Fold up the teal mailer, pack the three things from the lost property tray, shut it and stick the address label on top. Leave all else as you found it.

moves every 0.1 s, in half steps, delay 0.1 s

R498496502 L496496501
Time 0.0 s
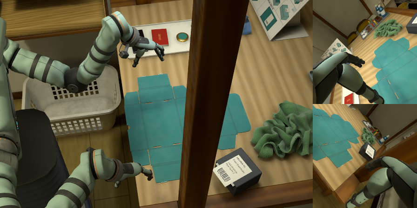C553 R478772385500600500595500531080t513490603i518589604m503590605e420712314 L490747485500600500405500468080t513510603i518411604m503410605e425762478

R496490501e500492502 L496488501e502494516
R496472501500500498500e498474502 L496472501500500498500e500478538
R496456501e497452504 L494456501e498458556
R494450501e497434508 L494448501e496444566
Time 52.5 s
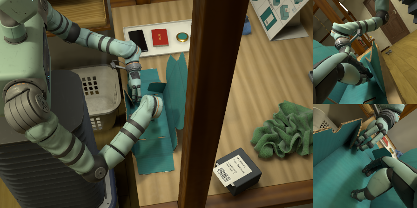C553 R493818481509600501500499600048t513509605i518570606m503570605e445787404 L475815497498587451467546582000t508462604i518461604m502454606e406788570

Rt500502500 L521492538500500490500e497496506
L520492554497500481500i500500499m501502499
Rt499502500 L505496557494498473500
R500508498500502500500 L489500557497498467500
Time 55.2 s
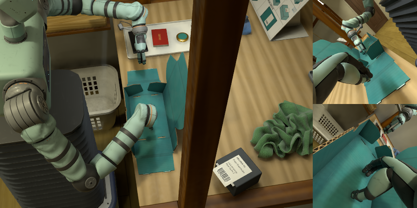C553 R491818472517599501503499600049t512508604i518570605m503570605e438789396 L481803539504597478483522596000t508461604i519461604m503454606e409768591

hold
Ri501499501
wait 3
R500516498
Rt502503501
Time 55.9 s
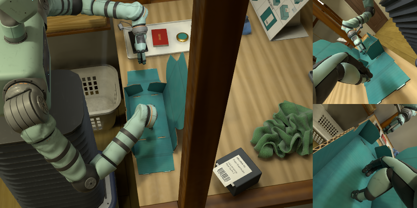C553 R491818472517599502502498600049t513508604i518570606m503570605e438789396 L481803539504597478483522596000t508461604i519461604m503454606e409768591

hold
Ri501499500
Rt502504500
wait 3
Ri500499499
hold
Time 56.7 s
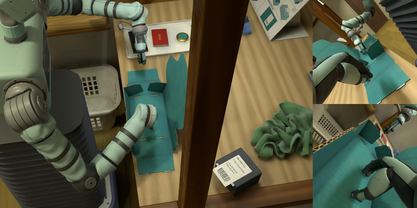C553 R492818472517599501503498600049t513508605i518570605m503570605e438789396 L481803539504597478483522596000t508461604i519461604m503454606e409768591

Rt502505500
hold
Li500499500m500502500
Lt499507501i500491502m500503498
Ri500499501 Lt500519504i500476504m501512483
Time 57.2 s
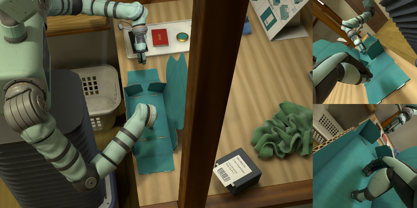C553 R491818472517599501503499600049t513508604i518570605m503570605e438789397 L481803539504597478483522596000t508461604i519461604m503454606e409768591

Lt496537501i498463502m502512468
Lt497538498i497465499m501507465
Lt502529497i495472496m501499473
Lt505521496
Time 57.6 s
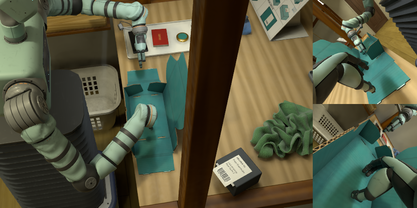C553 R491818472517599501502498600049t513508604i518570605m503570605e438789396 L481803539504597478483522596031t506491606i517428607m504466577e409768591

Li497492498
Lt503506499i499496499m500499498
Rt503506500
L500500500t501492501i499507499
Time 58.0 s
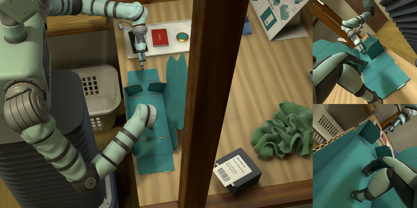C553 R491818472517599501502498600049t513508604i518570605m503570605e438789396 L481803539504597478483522596061t511511603i513411604m505464563e409768591

Rt503506501i501499501 L500508500t501488497i500517491
L502516500t501488495i500518488
L502518500t501488488i500512488
L502516502t501490489i499503494
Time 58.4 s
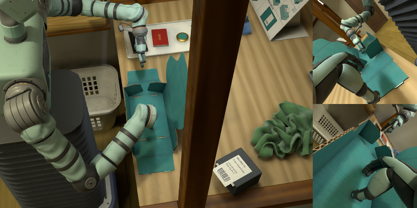C553 R491818472517599501502498600048t513509605i518570606m503570605e438789396 L481805539504597478483523596039t512499600i513430595m505463563e409769591

Ri501499500 L500516502t501495497i500501500m500500499
L500516502t500490499i501509498m500500498
L502516500t500499498i500501500m500500499
Rt502506499i500499499 L502516500t500494497i501505498
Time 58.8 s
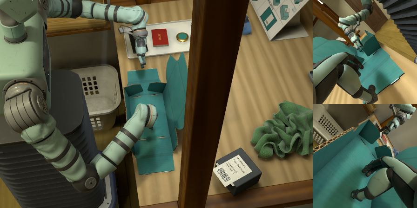C553 R492818472517599501503498600048t513509605i518570606m503570605e438789396 L481810540504597478483523596025t513487594i514437591m505463562e409771589

L502518502t500502497i499496501m500500501
L500518502
L500516500t500502499
L502516500
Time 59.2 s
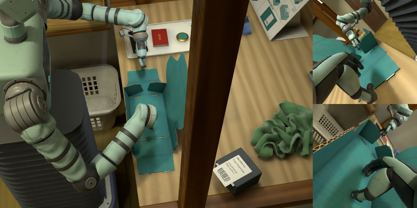C553 R492818472517599501502499600049t513508604i518570605m503570605e438789396 L481814541504597478483523596027t513488591i513433592m505463562e408772588

L502516502
L500512502
Ri500498501 L500506500
Rt503506501
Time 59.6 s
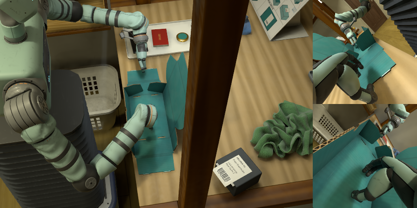C553 R492818472517599501502498600049t513508604i518570605m503570605e438789396 L482817541504597478483523596028t513489590i513433592m505463562e408773587

hold
hold
Ri500498500
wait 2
Rt503507500 L502496500
Ri501498500
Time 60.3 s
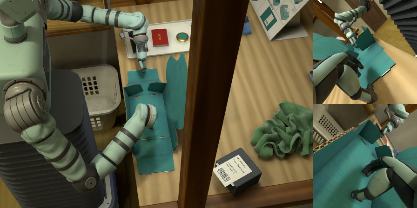C553 R491818472517599501502498600048t513508605i518570605m503570605e438789396 L482817541504597478483522596028t513489590i513433592m505463562e408773587

hold
hold
L499506494
L500514490
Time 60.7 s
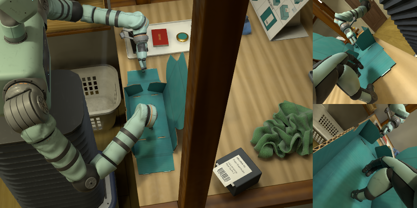C553 R492818472517599501502499600048t513509605i518570605m503570605e438789396 L482817541504597478483522596028t513489590i513433592m505463562e408773587

L500518488
L500516488502498500500
Ri500497500 L500508488
L500502486500500500500
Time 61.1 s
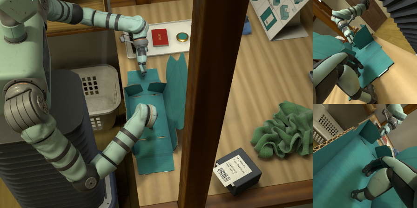C553 R492818472517599501503499600048t513509605i518570605m503570605e438789396 L482821539504598479482522596028t513489590i513433592m505463562e408775585

L502502484
L502502484
L502498490
L501494492
